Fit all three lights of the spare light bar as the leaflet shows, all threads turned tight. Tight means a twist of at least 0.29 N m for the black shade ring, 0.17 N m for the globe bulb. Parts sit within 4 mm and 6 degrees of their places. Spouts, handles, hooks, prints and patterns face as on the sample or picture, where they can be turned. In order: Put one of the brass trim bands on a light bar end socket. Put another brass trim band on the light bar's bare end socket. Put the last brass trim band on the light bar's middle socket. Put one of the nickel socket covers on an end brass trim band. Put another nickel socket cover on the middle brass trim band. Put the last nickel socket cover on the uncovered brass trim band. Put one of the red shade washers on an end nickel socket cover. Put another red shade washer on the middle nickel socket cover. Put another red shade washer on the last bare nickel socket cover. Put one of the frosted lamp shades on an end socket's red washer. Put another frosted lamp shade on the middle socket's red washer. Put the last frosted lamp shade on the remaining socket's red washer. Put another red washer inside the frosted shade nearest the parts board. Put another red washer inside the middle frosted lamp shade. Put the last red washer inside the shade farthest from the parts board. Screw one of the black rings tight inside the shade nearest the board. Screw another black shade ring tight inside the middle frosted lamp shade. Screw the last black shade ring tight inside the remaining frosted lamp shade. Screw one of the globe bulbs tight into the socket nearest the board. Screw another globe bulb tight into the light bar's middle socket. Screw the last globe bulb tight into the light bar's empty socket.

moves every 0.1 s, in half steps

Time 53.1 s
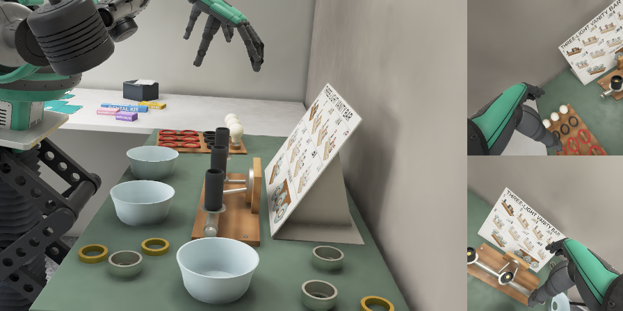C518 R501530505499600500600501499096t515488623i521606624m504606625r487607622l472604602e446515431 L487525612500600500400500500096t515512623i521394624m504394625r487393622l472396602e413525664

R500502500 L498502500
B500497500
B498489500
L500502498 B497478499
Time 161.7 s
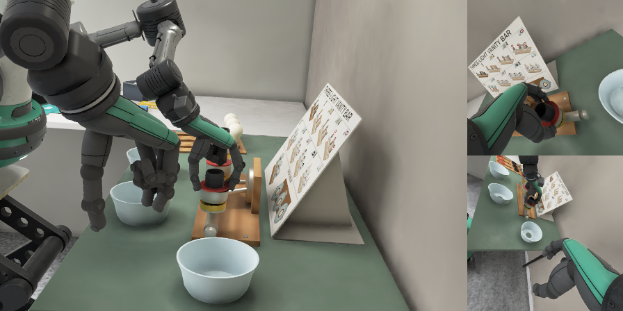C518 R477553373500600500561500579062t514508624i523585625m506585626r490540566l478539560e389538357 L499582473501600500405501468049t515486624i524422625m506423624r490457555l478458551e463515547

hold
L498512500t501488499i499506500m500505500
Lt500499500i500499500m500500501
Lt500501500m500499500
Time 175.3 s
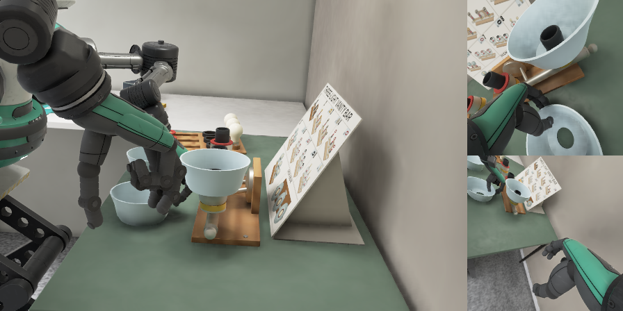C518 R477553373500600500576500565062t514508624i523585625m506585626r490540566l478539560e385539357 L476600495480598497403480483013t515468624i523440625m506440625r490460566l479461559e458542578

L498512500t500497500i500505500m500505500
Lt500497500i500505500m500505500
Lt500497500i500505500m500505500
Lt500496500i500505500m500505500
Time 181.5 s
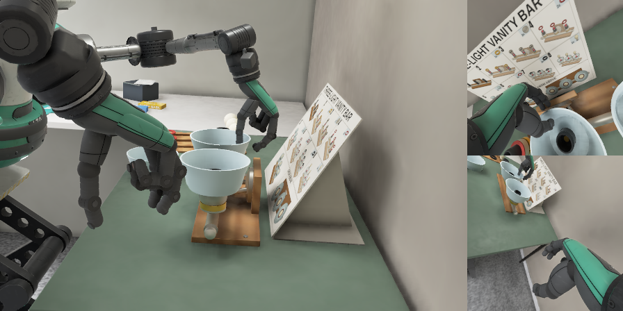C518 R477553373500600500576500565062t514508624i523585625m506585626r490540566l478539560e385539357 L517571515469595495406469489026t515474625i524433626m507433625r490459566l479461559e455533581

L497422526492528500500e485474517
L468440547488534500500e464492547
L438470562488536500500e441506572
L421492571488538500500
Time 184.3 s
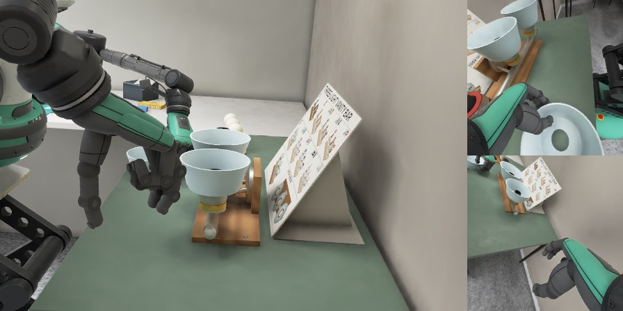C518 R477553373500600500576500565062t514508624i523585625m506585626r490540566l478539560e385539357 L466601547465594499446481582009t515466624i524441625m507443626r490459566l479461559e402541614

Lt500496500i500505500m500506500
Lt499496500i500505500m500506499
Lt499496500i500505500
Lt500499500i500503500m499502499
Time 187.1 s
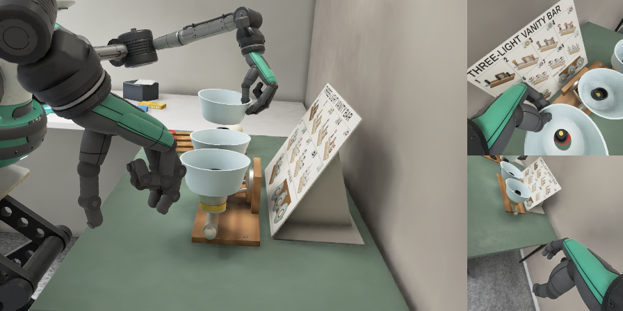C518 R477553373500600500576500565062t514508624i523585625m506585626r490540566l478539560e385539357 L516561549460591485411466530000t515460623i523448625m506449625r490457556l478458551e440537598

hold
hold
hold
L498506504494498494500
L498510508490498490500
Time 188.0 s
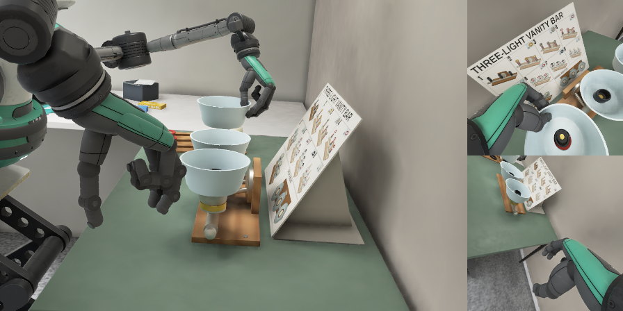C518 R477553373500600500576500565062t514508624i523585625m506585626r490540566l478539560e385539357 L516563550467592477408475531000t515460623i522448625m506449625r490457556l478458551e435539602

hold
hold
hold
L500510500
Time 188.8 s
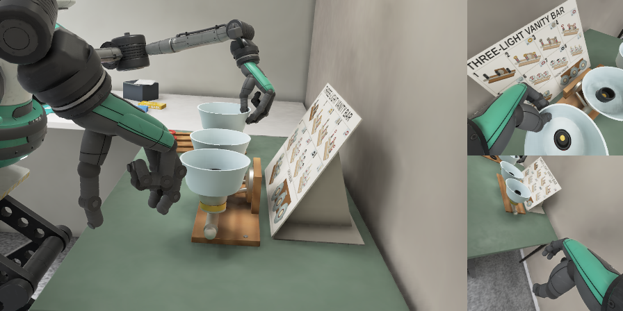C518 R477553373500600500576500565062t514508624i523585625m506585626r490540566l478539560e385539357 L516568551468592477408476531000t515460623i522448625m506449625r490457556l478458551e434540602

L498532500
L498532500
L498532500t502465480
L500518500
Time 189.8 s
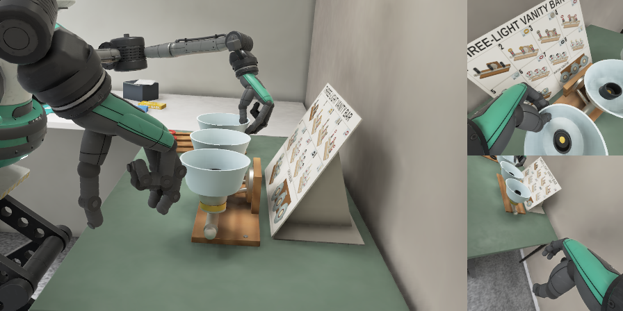C518 R477553373500600500576500565062t514508624i523585625m506585626r490540566l478539560e385539357 L516574551468592477408476531000t515460623i522448624m506449625r490457556l478458551e433541603

Lt500501500i500501500m500501500
Li500499500m500499500
Lt500500499i500498500m499498500
Lt500500499i500498500m500498500
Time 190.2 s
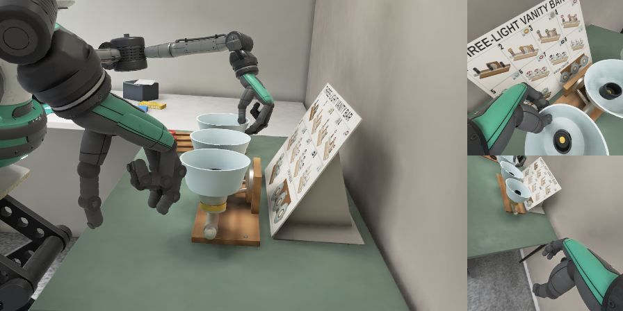C518 R477553373500600500576500565062t514508624i523585625m506585626r490540566l478539560e385539357 L516574551468592477408476531002t515463624i522446625m507447626r490457556l478458551e433541603

Lt500501500i500497500m500497500
Lt500508500i500491500m500489499r500502503l500502503
Lt500509501i501490501m499488500r501503504l500501503
Lm499492500r500501506l500501503
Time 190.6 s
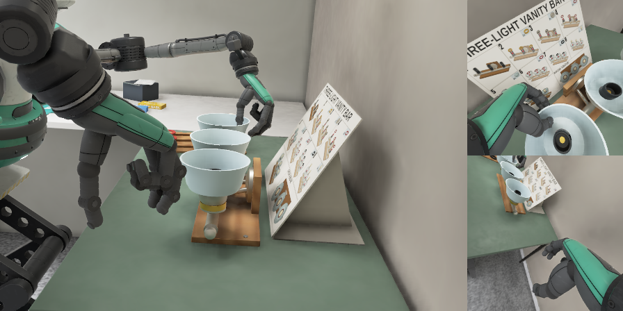C518 R477553373500600500576500565062t514508624i523585625m506585626r490540566l478539560e385539357 L516574551468592477408476531019t515470624i523437625m506436625r490460559l478459553e433541603

Lm500497500r500500504l501502504
Lr500500502
Lr500500502l501501503
Lr500500502
Lr500500502l500500502
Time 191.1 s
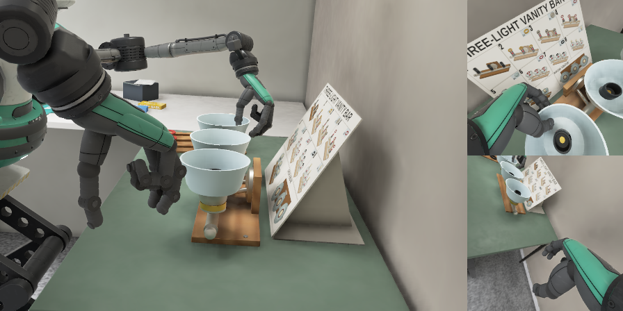C518 R477553373500600500576500565062t514508624i523585625m506585626r490540566l478539560e385539357 L516574551468592477408476531023t515472624i523435626m507434625r490459564l479461558e433541603

Lr500500502
hold
hold
L504482508500498500500t500505500i500494500m500495500l501500501
L509460518502494500500t500511500i500488500m500489500
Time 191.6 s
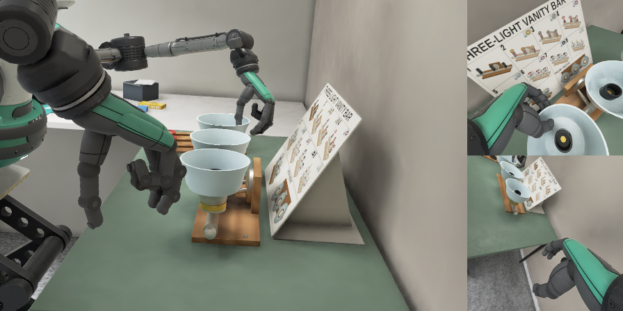C518 R477553373500600500576500565062t514508624i523585625m506585626r490540566l478539560e385539357 L517572552468592477408476530029t515475624i523432626m507431625r490459566l479461560e433541603

L504446542508486498500t500515500i500484500m500485500
L491448566514478497500t500517500i500483500m500483500
L469470583514472499500t500516500i500484500m500484500
L452496590514472499500t500511500
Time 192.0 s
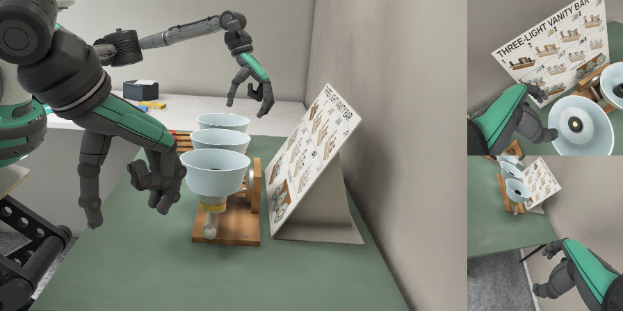C518 R477553373500600500576500565062t514508624i523585625m506585626r490540566l478539560e385539357 L515563563472594479404475515066t515493625i523412626m507413625r490459566l479461560e429538605

L442520590514472497500
L437528589516470497500
L437534587514470497500
L437532585514470497500
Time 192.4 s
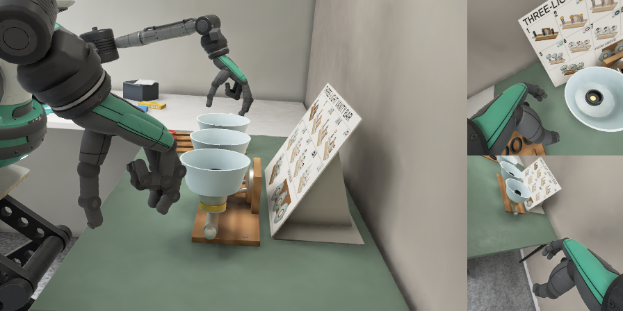C518 R477553373500600500576500565062t514508624i523585625m506585626r490540566l478539560e385539357 L501569584479596484403477489076t515499625i523408626m507408625r490459566l479461560e411539612

L437534587512470498500
L437532585512470498500
L437534585512470498500e418502503
L437532585512470496500
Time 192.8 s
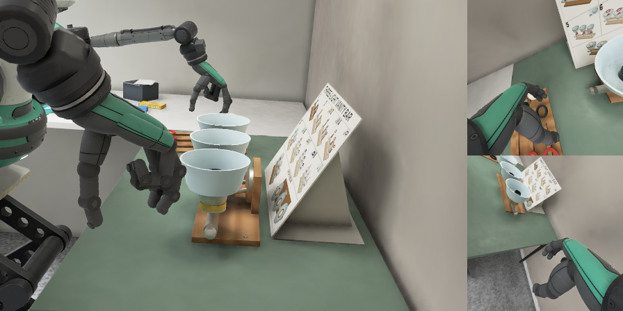C518 R477553373500600500576500565062t514508624i523585625m506585626r490540566l478539560e385539357 L490575600484598488407481469076t515499625i523408626m507408625r490459566l479461560e392538614

L439532586510470496500
L437532587510470496500
L437534585510470496500
L437534587512470496500
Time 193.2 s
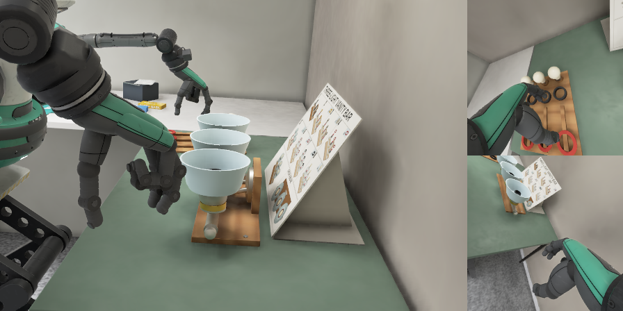C518 R477553373500600500576500565062t514508624i523585625m506585626r490540566l478539560e385539357 L477581618490599492416487448076t515499625i523408626m507408625r490459566l479461560e376537611

L439534586510470494500e439498480
L439532584510468494500e445502480
L437532585508468494500e451502480
L439534582508470494500e459500482
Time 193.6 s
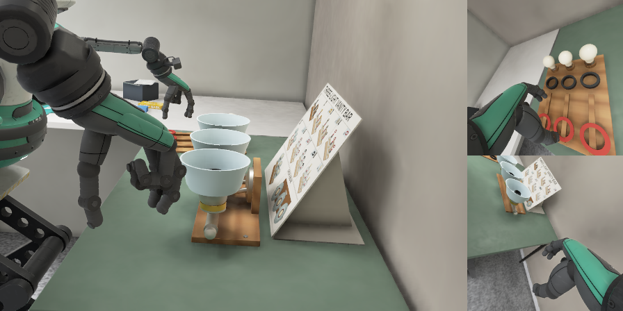C518 R477553373500600500576500565062t514508624i523585625m506585626r490540566l478539560e385539357 L463589638496600497431495428076t515499625i523408626m507408625r490459566l479461560e364537607

L447536572508472494500
L458536558506476494500
L475534533504486496500
L490528512502494498500
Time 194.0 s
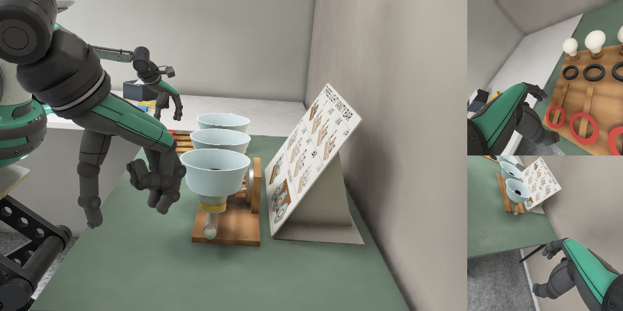C518 R477553373500600500576500565062t514508624i523585625m506585626r490540566l478539560e385539357 L456596648500600500441500419076t515499625i523408626m507408625r490459566l479461560e359537605

L498520502
L500512500
hold
hold
hold
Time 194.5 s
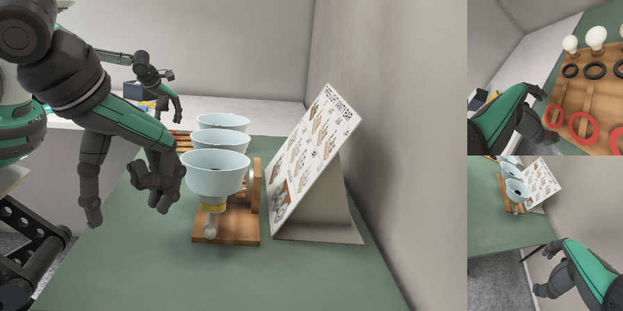C518 R477553373500600500576500565062t514508624i523585625m506585626r490540566l478539560e385539357 L455598648500600500442500419076t515499625i523408626m507408625r490459566l479461560e359537605

L500520498t500496500i500503500m500505500
L500536496
L500542498t500496500m500505500
L500536500t500496500i500503500m500505500
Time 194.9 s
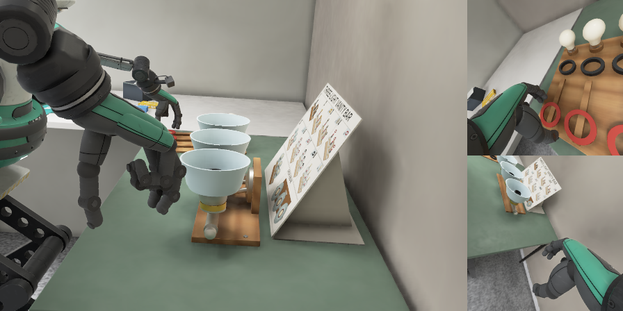C518 R477553373500600500576500565062t514508624i523585625m506585626r490540566l478539560e385539357 L456603648500600500442500419069t515495625i523410626m507413625r490459566l479461560e360537605

L500524500t500496500m500505500
Lt500496500i500503500m500505500
Lt500496500i501503500m500505500
Lt500496500m500505500
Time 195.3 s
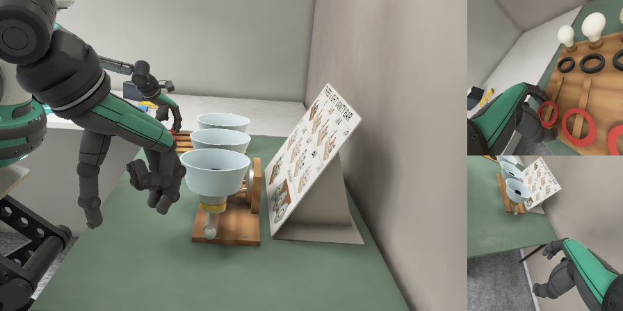C518 R477553373500600500576500565062t514508624i523585625m506585626r490540566l478539560e385539357 L456605648501600500442501419060t515491625i523413626m507418625r490459566l479461560e361537606

Lt500496500i500503500m500505500
Lt500496500i500504500m500505500
Lt500496500m500505500
Lt500501500i500504500m500499500
Li500504500m500499500
Li500505500
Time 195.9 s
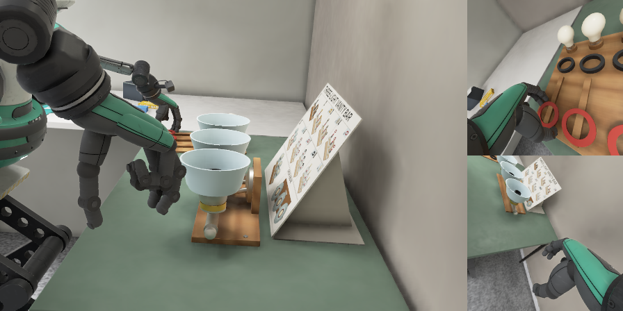C518 R477553373500600500576500565062t514508624i523585625m506585626r490540566l478539560e385539357 L456605648501600500442501419055t515490625i524418626m507421625r490459566l479461560e361537606

hold
Li500505500
L498504500i500505500
Li500506500
Li500506500
L500504498i499506500
Lt500499500i499502499
L500500498t501490499i499505499m500504499r500500499l500500499
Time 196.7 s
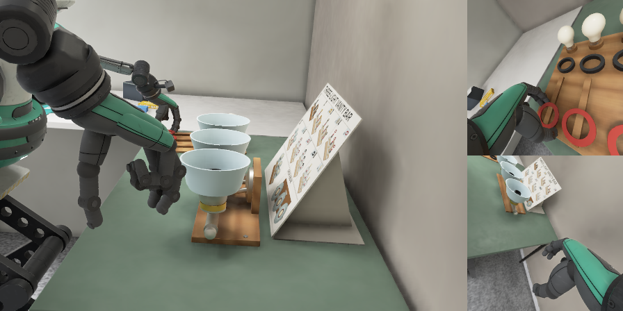C518 R477553373500600500576500565062t514508624i523585625m506585626r490540566l478539560e385539357 L456605648501600500442501419053t515491625i524424626m507421625r490459566l479461560e361537606

L500482498t501481498i499508498m500508498r500500497l500500497e496504498
L504458492t501477497i499511498m499510498l501500497e494504496
L515436471i499512498r500500497e498498498
L524430449t502477497i499513498m500511498r500500497l501499497e506496502
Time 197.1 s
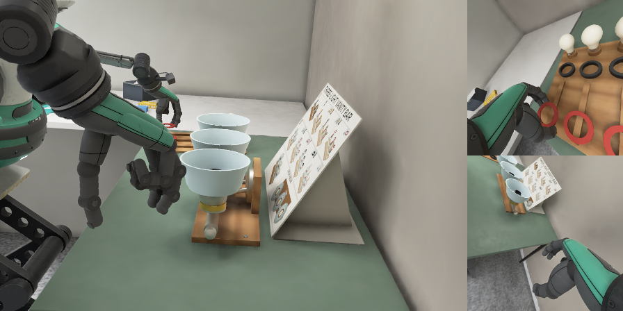C518 R477553373500600500576500565062t514508624i523585625m506585626r490540566l478539560e385539357 L456599647500600500442500419049t514487624i524425625m506423625r490459563l479461557e360538605

L535436429e516498507
L543452416r500500497l500500498e527500513
L546460410t502477496r500499497l500500498e535500517
L544462408500502502500e541498518
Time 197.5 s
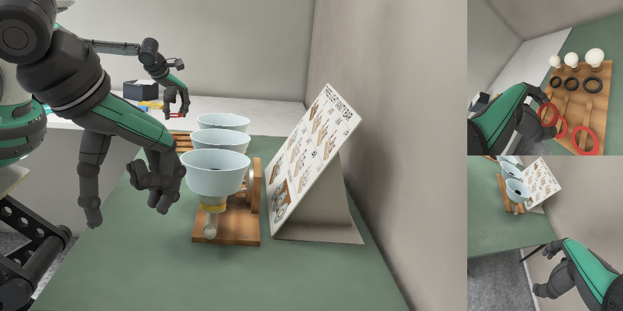C518 R477553373500600500576500565062t514508624i523585625m506585626r490540566l478539560e385539357 L465585629501600500442501419048t514488624i524425625m507424625r490459559l479461554e364537607

L544464406e553504522
L544464406498502500500r500499498l500499499
L546462408
L544464408
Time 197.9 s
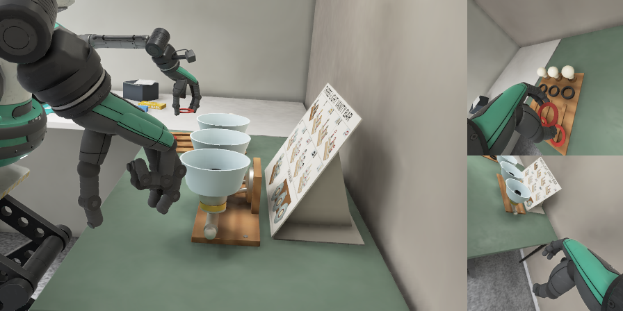C518 R477553373500600500576500565062t514508624i523585625m506585626r490540566l478539560e385538357 L474577610500600500441500419048t514488624i524425625m507424625r490458557l479460552e376538612

L546462408r499499499l500499499
L546462408
L544462408500502500500
L544462408
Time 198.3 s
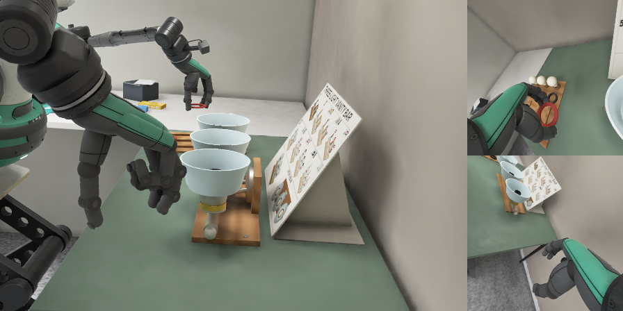C518 R477553373500600500576500565062t514508624i523585625m506585626r490540566l478539560e385539357 L484569591500600500441500420048t514488624i524425625m507424625r490457556l478459551e396538614

L544462408
L546464408
L546464408500502500500
L544466408e606480458
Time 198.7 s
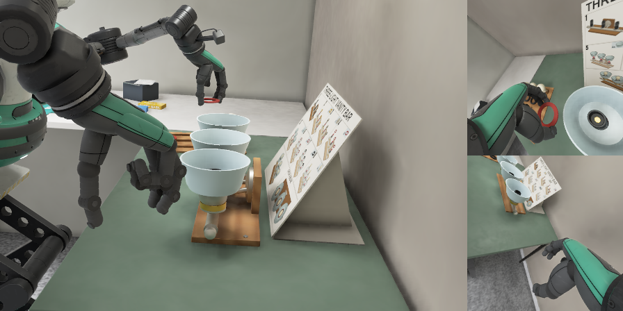C518 R477553373500600500576500565062t514508624i523585625m506585626r490540566l478539560e385539357 L493561571500600500440500420048t514488624i524425625m507424625r490457556l478459551e420538609

L544478408e594470454
L541498414e578464453
L528534441e545480470
L513558471498502500500e514494489
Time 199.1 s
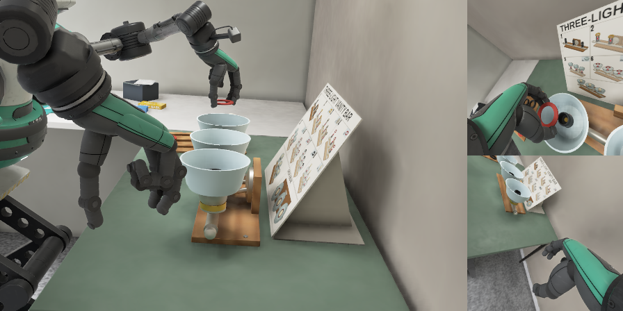C518 R477553373500600500576500565062t514508624i523585625m506585626r490540566l478539560e385539357 L501560554500600501440501420048t514488624i524425625m507424625r490457556l478459551e436532601

L502558492
L500540500
L500522500
L500512500500500500500
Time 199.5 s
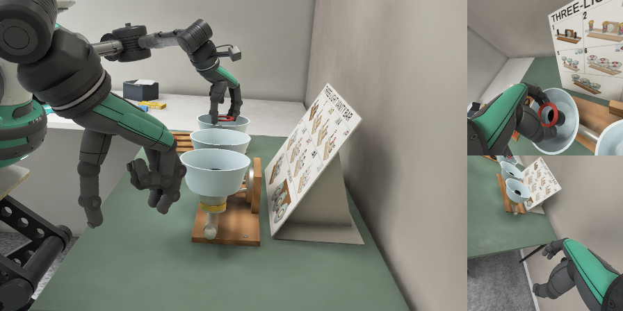C518 R477553373500600500576500565062t514508624i523585625m506585626r490540566l478539560e385539357 L502568553500600500439500421048t514488624i524425625m507424625r490457556l478459551e435534601

hold
hold
hold
L502512500502500502500
L504524498506500504500
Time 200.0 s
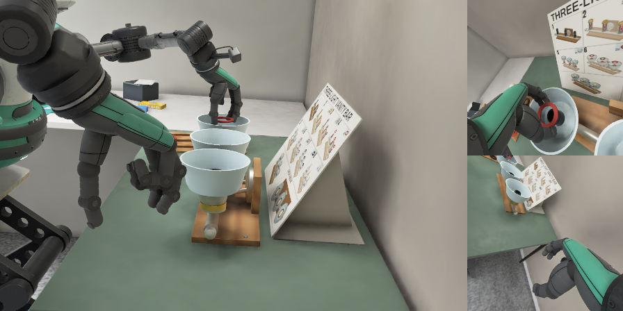C518 R477553373500600500576500565062t514508624i523585625m506585626r490540566l478539560e385539357 L502569553500600500439500421048t514488624i524425625m507424625r490457556l478459551e436534601

L502530498
L500526498502500502500
L500522500
L500520500
